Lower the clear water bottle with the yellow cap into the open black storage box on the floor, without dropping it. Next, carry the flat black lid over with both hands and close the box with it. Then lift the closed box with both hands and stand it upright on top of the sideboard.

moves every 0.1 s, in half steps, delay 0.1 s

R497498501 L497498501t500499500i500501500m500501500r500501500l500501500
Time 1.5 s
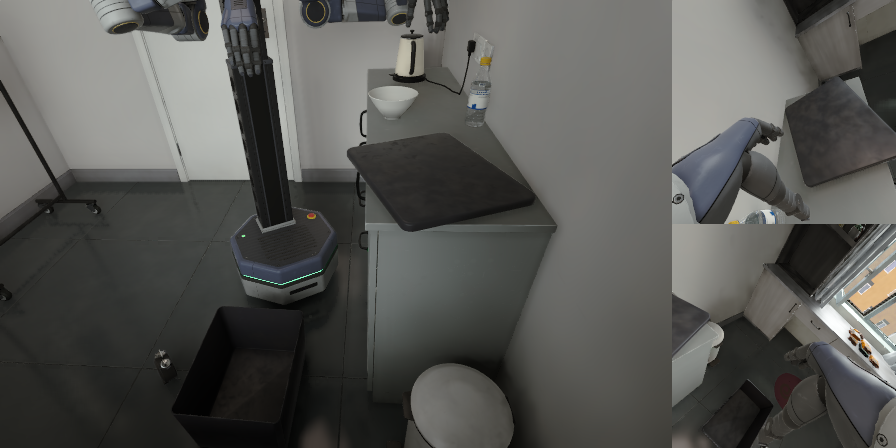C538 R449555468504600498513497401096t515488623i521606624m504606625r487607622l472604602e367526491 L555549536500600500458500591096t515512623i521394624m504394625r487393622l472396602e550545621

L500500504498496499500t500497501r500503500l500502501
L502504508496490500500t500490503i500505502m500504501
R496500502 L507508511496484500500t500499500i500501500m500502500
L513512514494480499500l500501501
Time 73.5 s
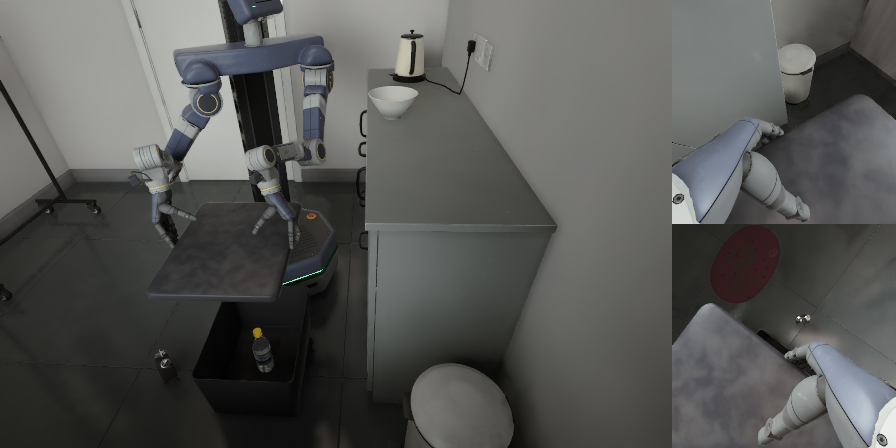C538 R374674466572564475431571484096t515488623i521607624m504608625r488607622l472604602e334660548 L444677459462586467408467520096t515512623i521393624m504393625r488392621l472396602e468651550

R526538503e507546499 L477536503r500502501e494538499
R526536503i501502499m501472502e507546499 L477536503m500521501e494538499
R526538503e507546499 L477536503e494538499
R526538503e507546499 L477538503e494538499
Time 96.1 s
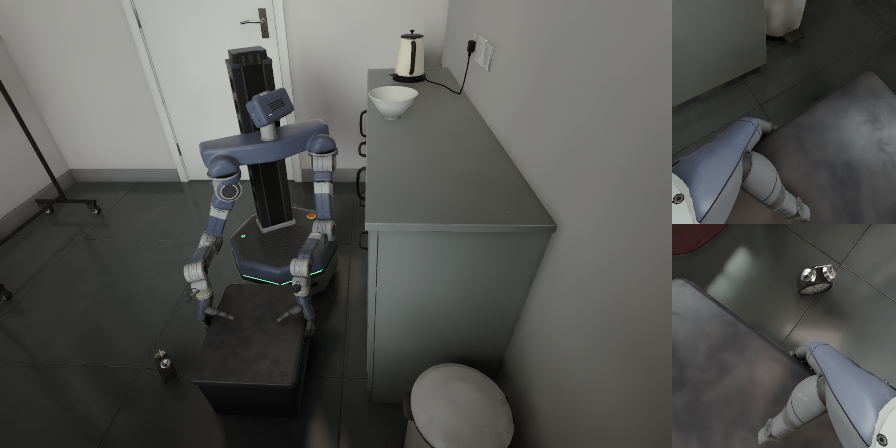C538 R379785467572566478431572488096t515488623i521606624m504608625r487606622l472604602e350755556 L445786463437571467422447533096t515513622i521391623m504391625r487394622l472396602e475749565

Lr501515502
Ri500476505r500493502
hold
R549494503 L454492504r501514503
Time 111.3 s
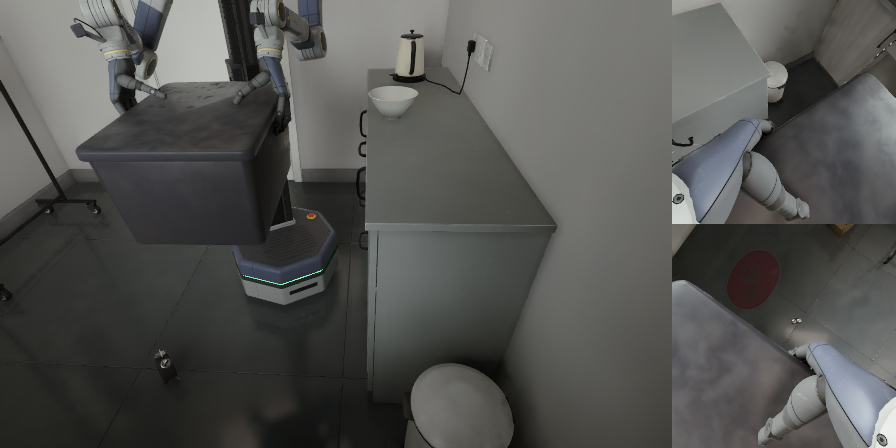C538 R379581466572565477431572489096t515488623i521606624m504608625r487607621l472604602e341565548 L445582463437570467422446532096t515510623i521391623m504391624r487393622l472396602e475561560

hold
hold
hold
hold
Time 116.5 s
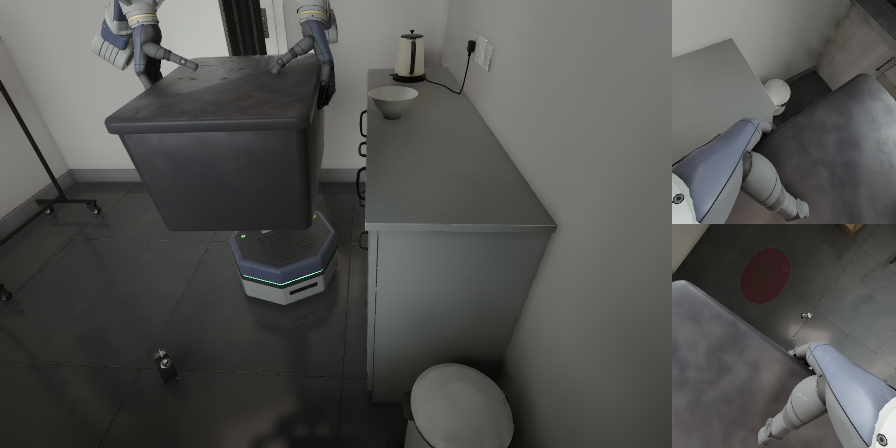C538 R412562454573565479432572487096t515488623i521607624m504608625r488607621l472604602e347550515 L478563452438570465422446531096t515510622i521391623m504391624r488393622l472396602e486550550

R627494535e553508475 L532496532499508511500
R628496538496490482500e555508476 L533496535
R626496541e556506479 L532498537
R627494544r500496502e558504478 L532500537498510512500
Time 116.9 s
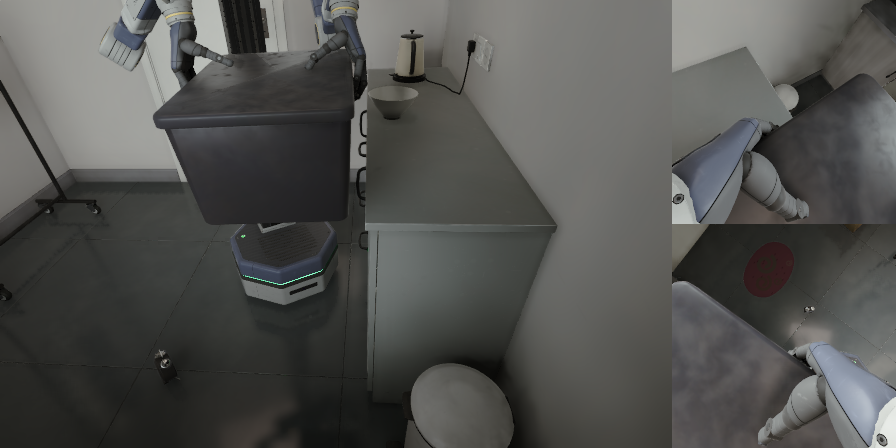C538 R430562460573565480432572486096t515488623i521607624m504608625r488607621l472604602e356549510 L496563459439570464421447530096t515509622i521391623m504391624r488393622l472396602e493553554

R623494542497490480500 L530500536i501518505
R622494544i499476505 L530500536499508513500
R622494544497490480500 L530500536
R621494546e565494482 L530502536
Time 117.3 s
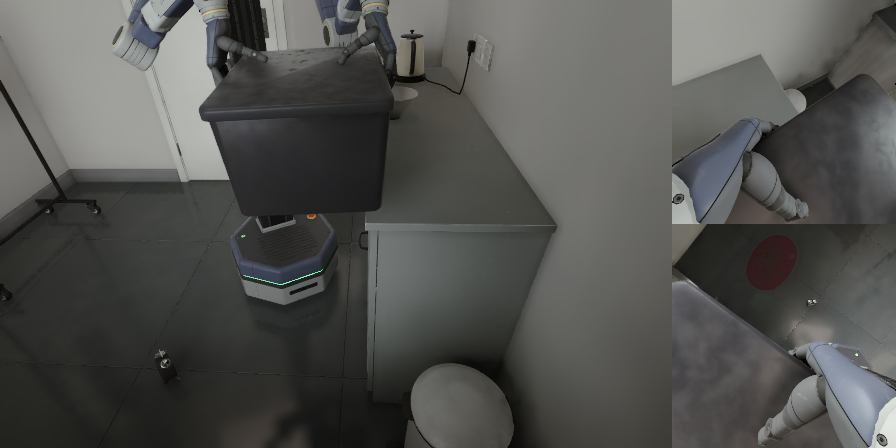C538 R448563467573565481432572485096t515488623i521607624m504608625r487607622l472604602e368549505 L514563467439570463420447529096t515509622i521391623m504391624r488393621l472396602e499554558

R621490546496490482500 L529502537498510512500
R620490547 L528502539
R618490551 L527502538
R617492550498492478500i500476506e568492497 L528502536499510513500
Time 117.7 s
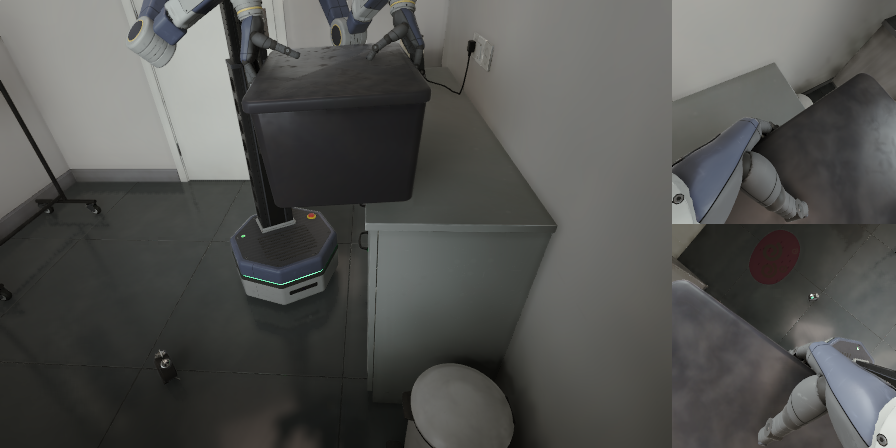C538 R465563475573566482432571484096t515488623i521608623m504609624r487608621l472604602e381546501 L531562476440570462420447529096t515509622i521391623m504391624r488393621l472396602e506555561

R616492547498490478500r500495501 L528504536
R615490549m501467501r500494501 L526504540499508513500t499499500r500515503
R616488552 L526504540
R616488554497492480500i500475506e581504523 L527504538
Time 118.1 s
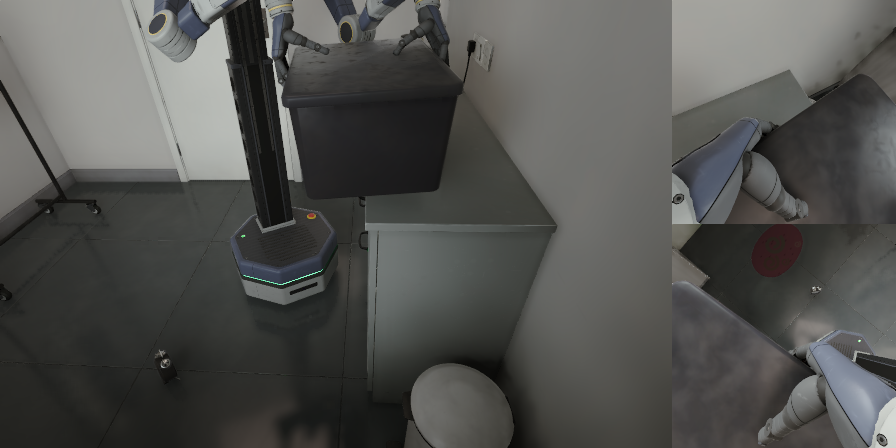C538 R482563484573566483432571483096t515488623i521608623m504609624r487608621l472604602e395542501 L548562486441570460420447527096t515509622i521391623m504391624r488393621l472396602e512554565

R615488556r500494502e584514538 L525504537499510513500
R612488554498492478500e581516544 L525504537
R612488554e577510546 L524506539499510513500
R613488552498492478500i500474506e576502548 L523506536
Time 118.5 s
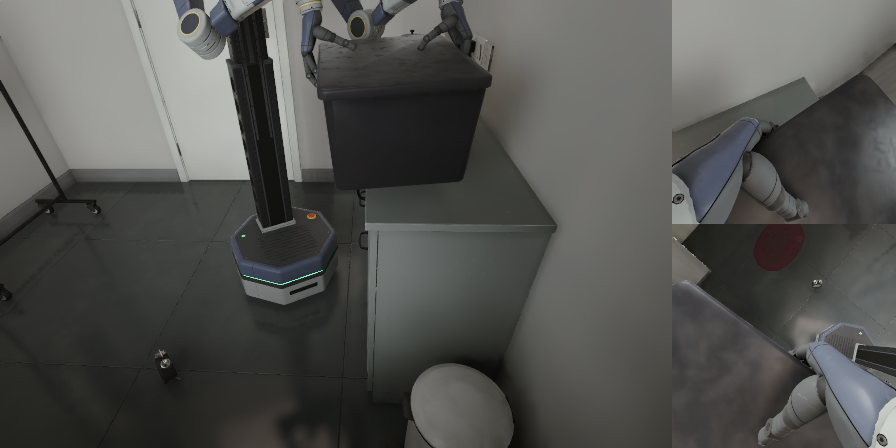C538 R499563494573566484432571482096t515488623i521608623m504609624r487607621l472604602e413544508 L565562496441570460419448527096t515509622i521391623m504391624r488393621l472396602e520551568

R611486551e571496549 L522504533499510513500
R608486552i500473506e566492549 L520504534499508513500
R602484551497492477500e559488545 L515506531
R597482548r500493502e554484542 L510508527
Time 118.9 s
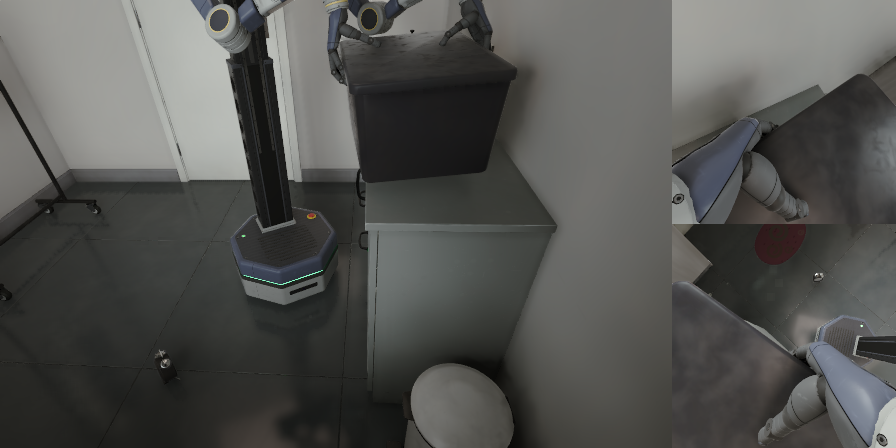C538 R514564502573566484432571481096t515488623i521607623m504608624r487607621l472604602e426542518 L580562506442570459419448526096t515509622i521391623m504391624r488393621l472396602e527545572

R590486540499492477500i500472506m501467501e549484539 L504510521
R583488536e542484535 L497514517
R575494531498492478500i500472506e530490533 L485522510
R564502525 L475530504498508515500
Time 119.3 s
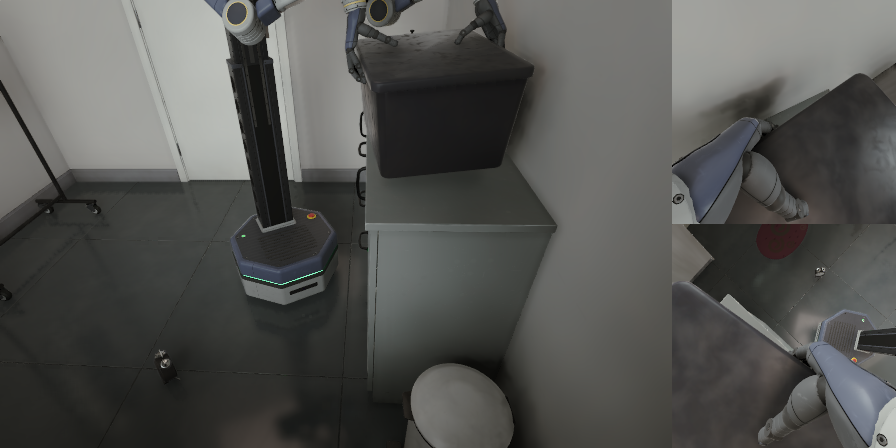C538 R525566508573566485432571480096t515488623i521607624m504608625r488607622l472604602e434539525 L590563512442571459418449526096t515509622i521391623m504391624r488393621l472396602e532541575

R551504520i500471506 L463534497
R542502515 L454534492t499499500
R539502513 L450534490
R540502511 L451534489
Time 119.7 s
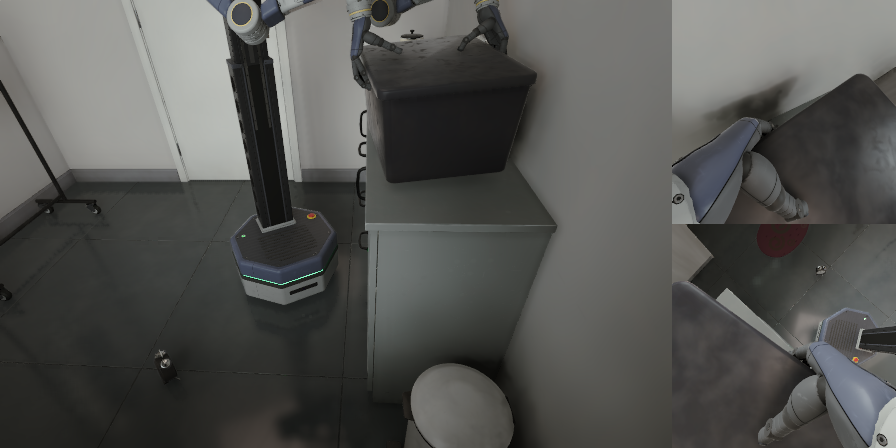C538 R526571509573566485432571480096t515488623i522607624m504608625r488607622l472604602e435541527 L592569513443571459418449526096t515508622i521391623m504391624r488393621l472396602e532542576

R540498511i499470506 L451530489i500518505
R539494513m500467501 L451528489
R539492513 L451526489
R539490513 L449524489
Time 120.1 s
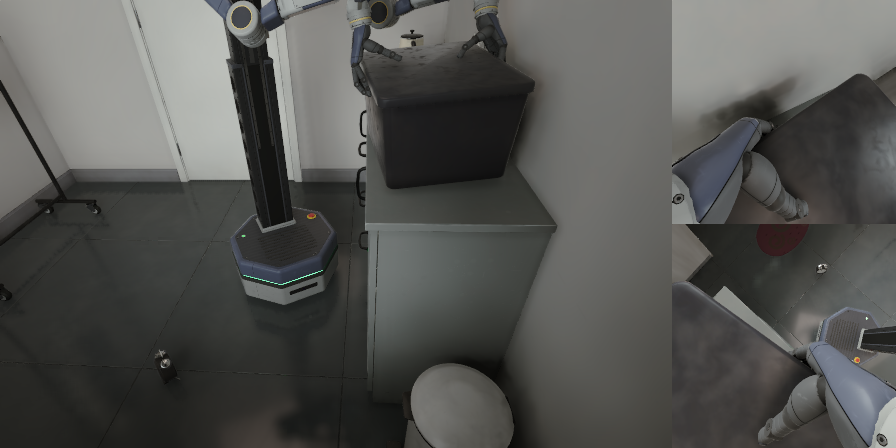C538 R526575509573566485432571480096t515488623i521606624m504607625r488606622l472604602e434542527 L592573513443571459418449526096t515508622i521391623m504391624r487393621l472396602e531543576

R539490513 L449522489
R539488513 L450520488
R539486513i499470505r500495501
L450516488t500499500i501518505
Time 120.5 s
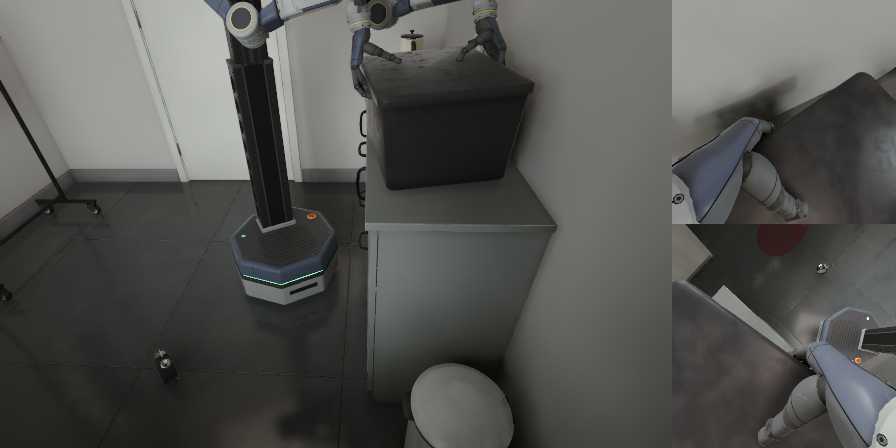C538 R526576509573566484432571480096t515488623i521605624m504606625r488605622l472604602e434543528 L592574513443571458418449526096t515509622i521391623m504391624r487393621l472396602e531544576

Rm500469500
Ri499472504m500470500r500497501 Lt500499500
R539486513 L448512487
Rr500498501
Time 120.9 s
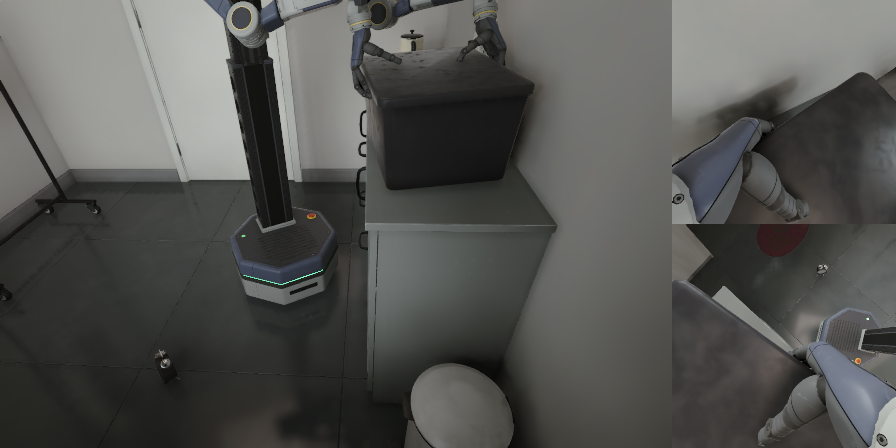C538 R526576509573566484432570480096t515488623i521605624m504606625r488605622l472604602e434543528 L592574513443571458418450526096t515509622i521390623m504391624r487393621l472396602e531544576

Ri499473504m500470501
Lr501516503
Rr500498500
Ri499473505m500471501
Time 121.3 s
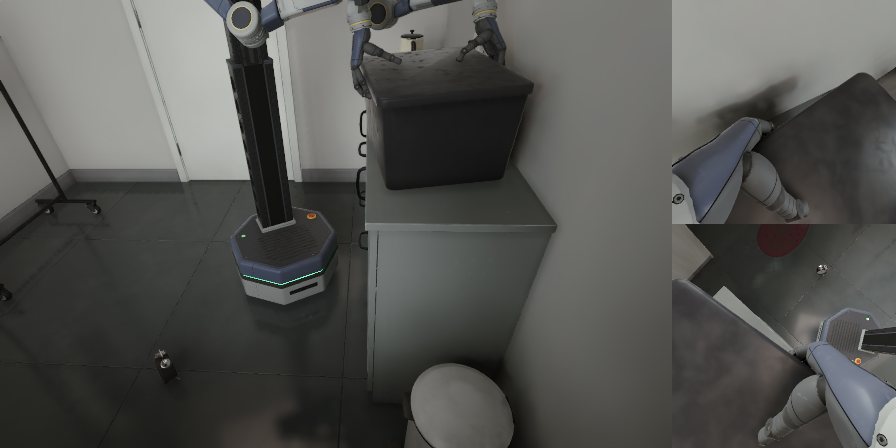C538 R526576509573567484432570480096t515488623i521605624m504606625r488606622l472604602e434542528 L592574513443571458418450526096t515509622i521390623m504391624r487393621l472396602e531544576

Rr500499500
hold
hold
hold
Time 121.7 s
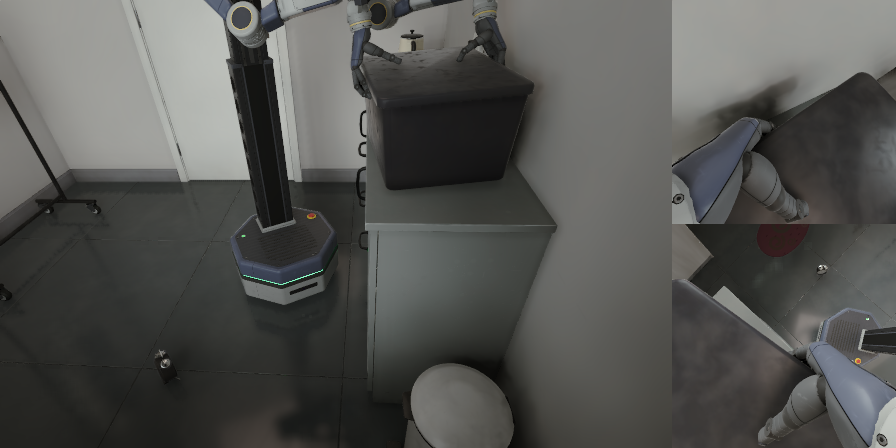C538 R526576509573566484432570480096t515488623i521606624m504606625r488606622l472604602e434543528 L592574513443571458418450526096t515509622i521390623m504391624r488393621l472396602e531544576

Rr499499501
hold
Rm500471502
Rr500499500
R540486511
Ri499473505
Rr500499500
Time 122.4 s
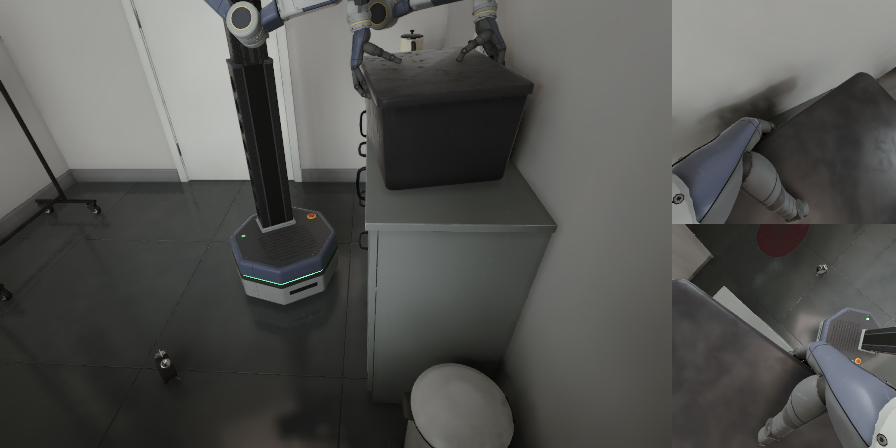C538 R526576509573566484432570480096t515488623i521606624m504607625r487607622l472604602e434542528 L592574513443571458418449526096t515509622i521390623m504391624r488393621l472396602e531544576

Lr500517504
hold
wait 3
Lr501517503
hold
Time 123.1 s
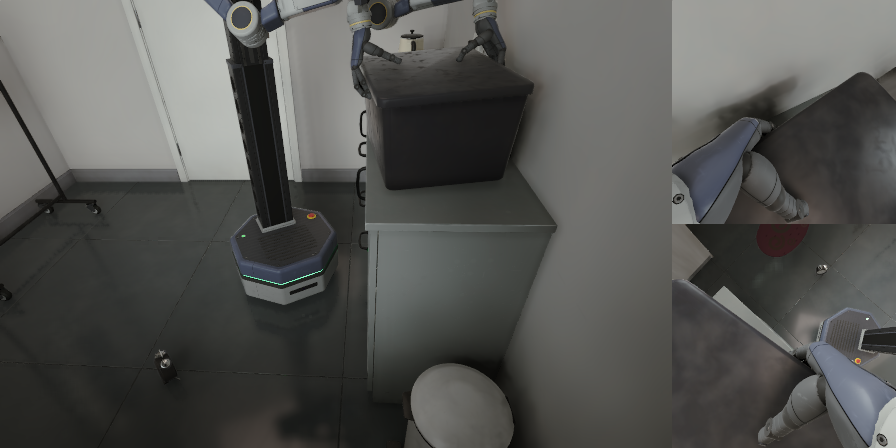C538 R526576509573567484432570480096t515488623i521606624m504607625r487607621l472604602e434542528 L592574513443571458418449526096t515509622i521390623m504391624r488393622l472396602e531544576

hold
Lt500499500
Rr501499501
hold
hold
Rr500499500
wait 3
Ri500474505 L453516490
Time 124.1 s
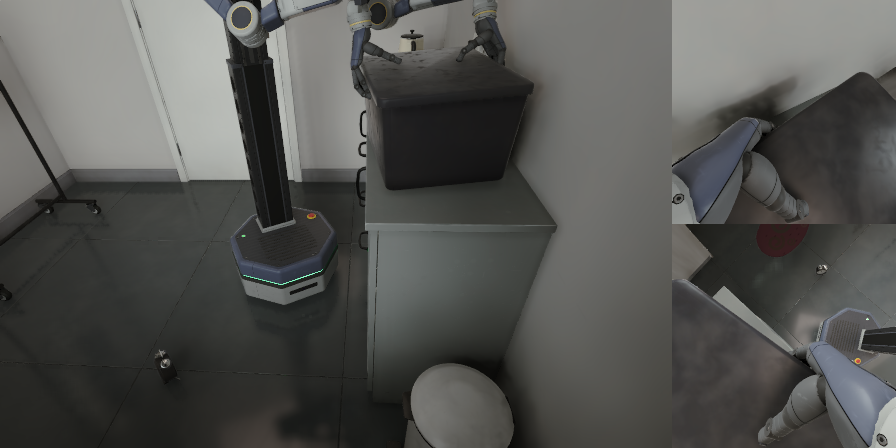C538 R526576509573567484432570480096t515488623i521606624m504607625r488607622l472604602e434542528 L592574513443571458418449526096t516509622i521390623m504391624r488393622l472396602e531544576

L456520489r500517503
R541486512 L459522488
L460522489
L460520489
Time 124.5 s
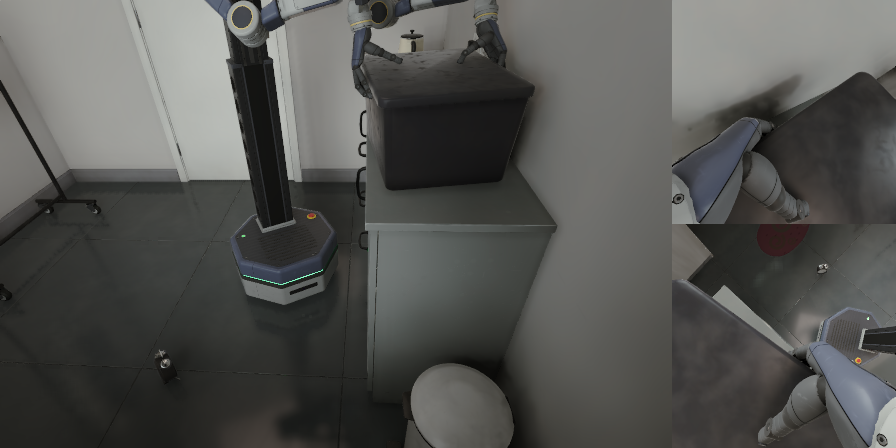C538 R527576509573566484432571480096t515488623i522605624m504607625r488607622l472604602e435542528 L593576513442571459418449526096t517509622i521391623m504391624r487393622l472396602e532543576

R537488512 L458518490
R535488511i499475504
Lt498498501
Rm499470501 L454512488
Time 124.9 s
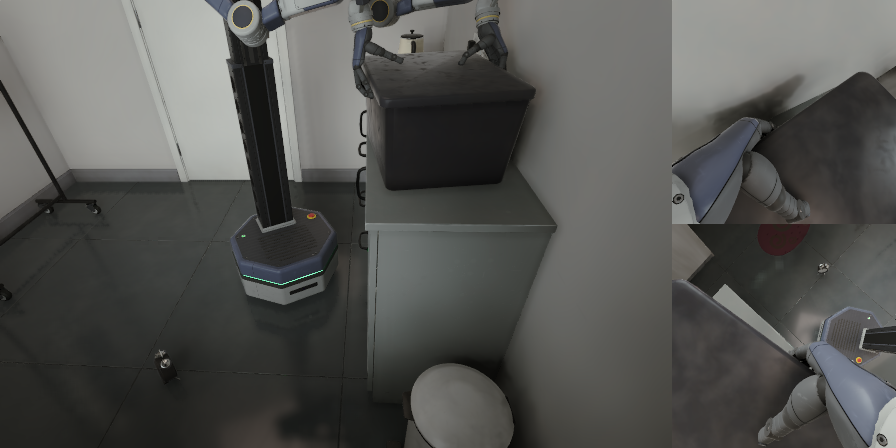C538 R528576509574566485432571479096t515488623i522605624m504607625r488607622l472604602e435542528 L594577513442570459419448527096t517510622i521391623m504391624r487393622l472396602e532542577

Lt497498501r501516503
hold
Ri499476505r499499500
Lt497497500
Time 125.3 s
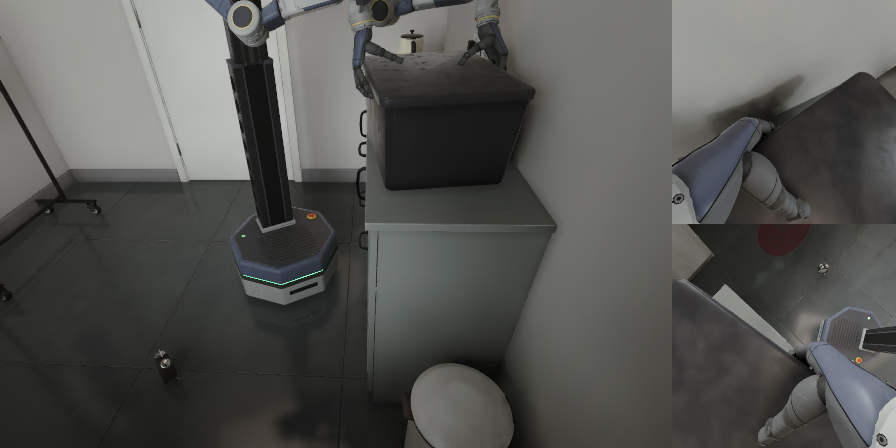C538 R528576509574566485432571479096t515488623i521605624m504606625r488607622l472604602e435542528 L594577513442570459419448527096t517510622i521391623m504391624r487394622l472396602e532542576

Lt496497500
hold
hold
hold
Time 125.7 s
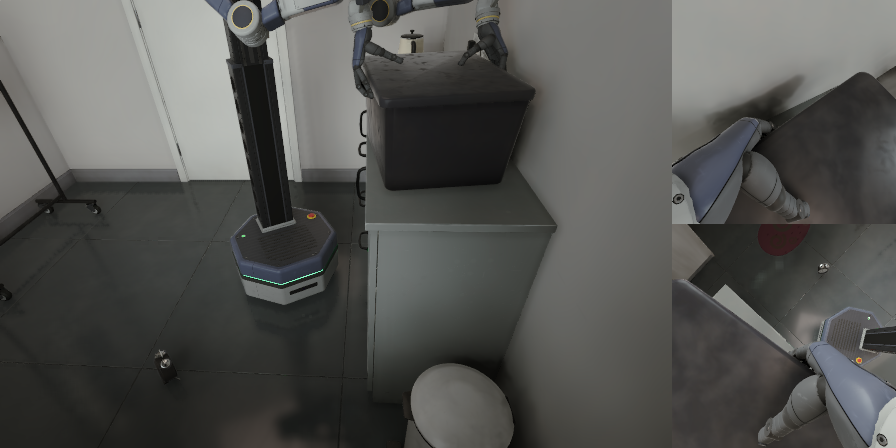C538 R527576509574566485432571479096t515488623i521605624m504606625r487606621l472604602e435542528 L594577513442570459419448526096t516510622i521391623m504391624r487393622l472396602e532542576

hold
Rm500471502r501500500 Lt496498500
hold
Lt495498500
Lr501515503
Ri499477504
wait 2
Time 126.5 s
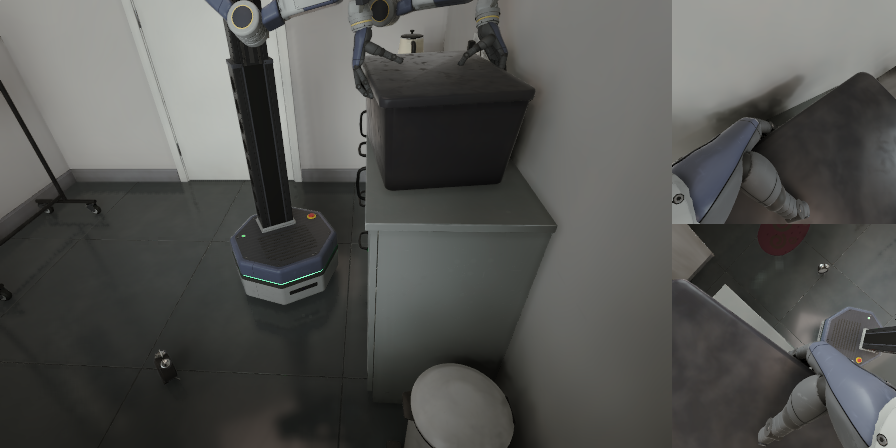C538 R527576509574566485432571479096t515488623i521606624m504607625r488607621l472604602e435542528 L594577513442570459419448526096t516510622i521391623m504391624r487393622l472396602e532542576

hold
hold
hold
R525488509i499477505 L464512491
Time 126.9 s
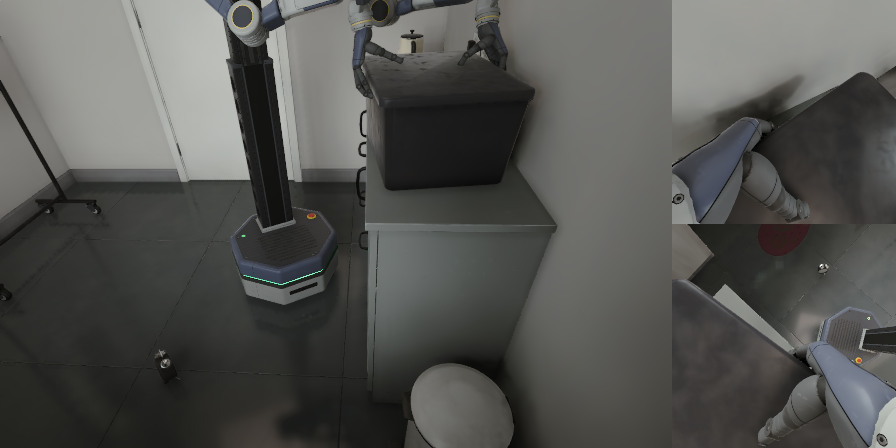C538 R527576509574566485432571479096t515488623i521606624m504607625r488607621l472604602e435542528 L594577513442570459419448526096t516510622i521391623m504391624r487393622l472396602e532542576

R514490508m500470501r499500500 L475514491
R505492507m500471501 L484514491
R499490506 L491512495r501511502
R494490503500496484500i500483503m501477500 L497508498t496495501m501528499r501508501
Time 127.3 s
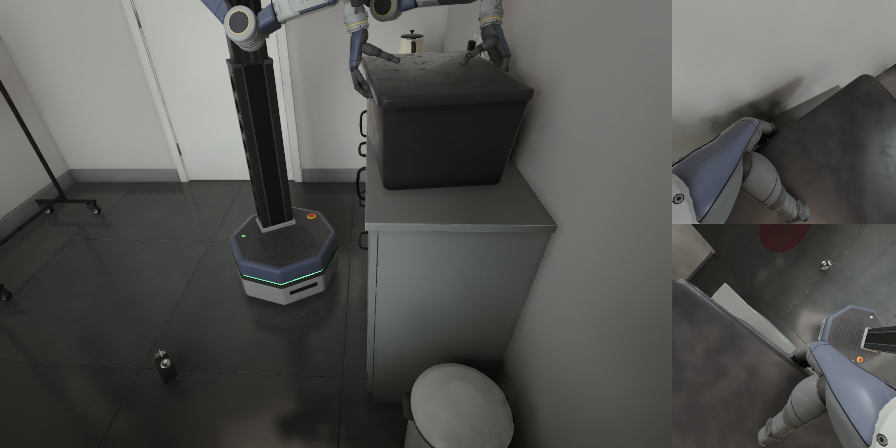C538 R525576510576563486435573479095t515488623i520598627m503598627r487607621l472604602e431546527 L596578512439569460421446528096t516513622i521399626m504400626r488402624l472396602e536536576

R490488501i501487502m501481499r501500500e481526505 L500502500m501524499r501503500
R484486500i501492501m501487499e483528513 L502494501m501520499
R479486500i501498501m501491500e487524515 L502488501i500504501m500515499r500494499
R484490500i500503500m501499500 L499488502i500501500m500511499r499490498
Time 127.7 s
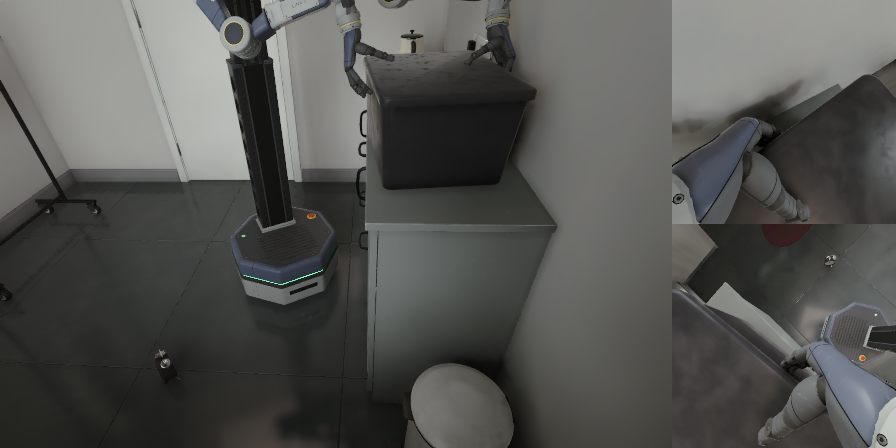C538 R521575510579560487439576478084t515488623i521588628m504585627r488607621l472604602e427552529 L599577512437567461423444529085t514510622i522408628m505412626r489404624l472396602e540527576

Ri500512498m500505500 Li500492498m500505499r499490498
Ri500514497m500509500 Lt499499500i499488497m500500499r499493499
Ri500512497m500517499 Lt500499500i499489497m500497500
Rm500516499 Lt501499500i499494498m500494500
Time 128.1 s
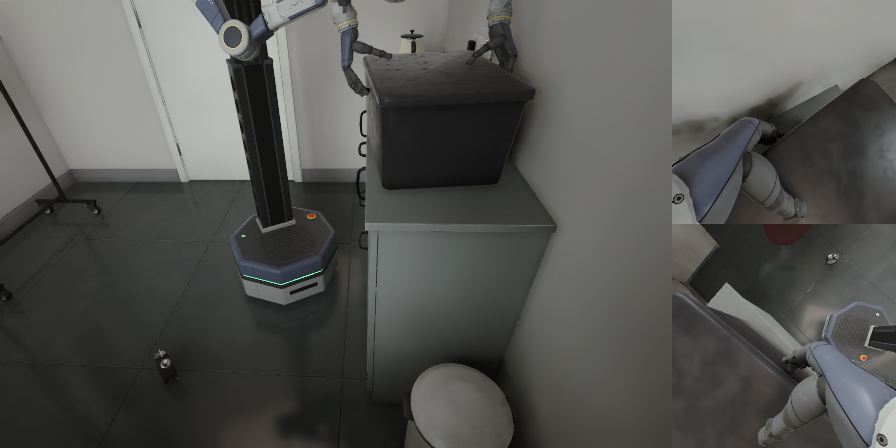C538 R521574510580559487440577478095t515488623i521602625m504594627r488607621l472604602e426552529 L599577512436566461423443529088t513508623i521397625m504413626r488393622l472396602e540526576

Ri500503499m500512498 Li500497499m500494500
Lt502500500m500486500
R495500502 Lm500486500
Lt502501500m500489499
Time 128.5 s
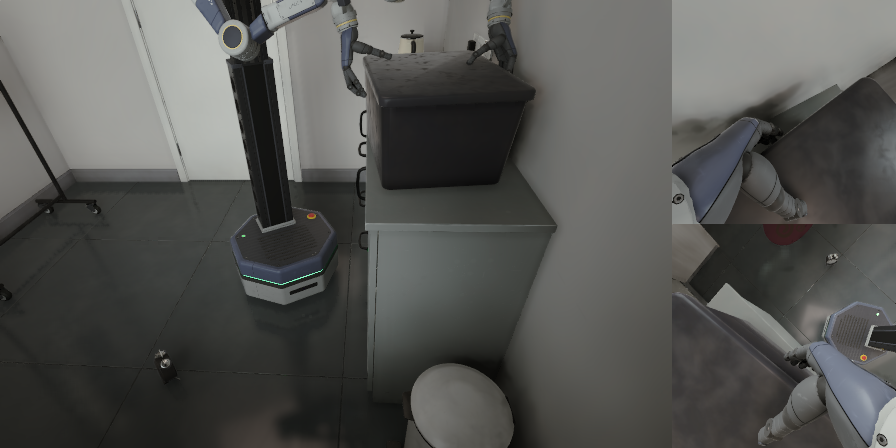C538 R521574510580559487440577478096t515488623i521605624m504606625r488607621l472604602e426553529 L599577512436566461423443529096t514508623i521394624m504399626r488393622l472396602e540526576

Lt501503501m500495499
Lt500504500
Lt500503500
hold
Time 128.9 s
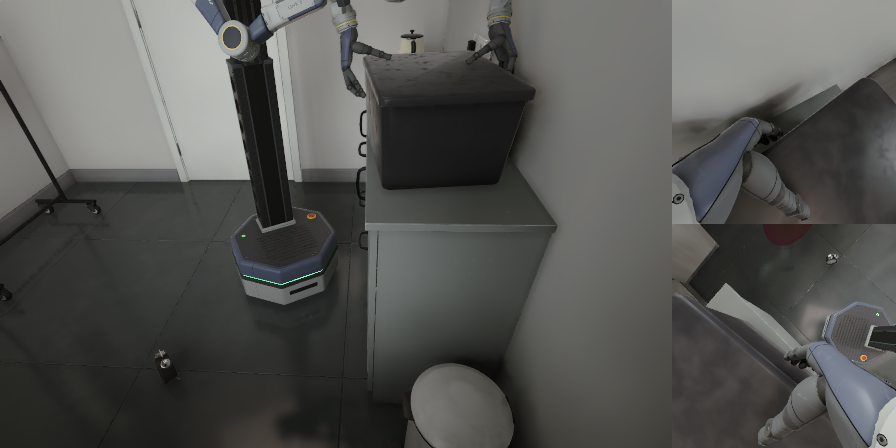C538 R520575509580559487440577478096t515488623i521605624m504606625r488607621l472604602e426553529 L599577512436566461423443529096t515512623i521394624m504394625r487393622l472396602e540526576

R496498500
R488494500 L499494506500500496500
R479490500 L502490508499500493500
R478478502 L506486510500500491500
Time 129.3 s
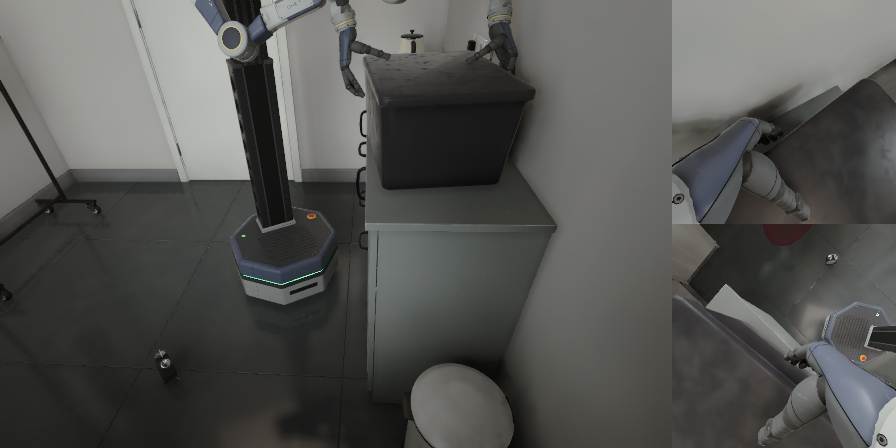C538 R519574509580559487440577478096t515488623i521605624m504606625r488607621l472604602e425554529 L600576513438568461422445529096t515512623i521394624m504394625r487393622l472396602e540528576

R479464504 L512480511501500487500
R487448507 L509464512500500488500
R493436508 L502446513
R484426507496496500500 L498430512
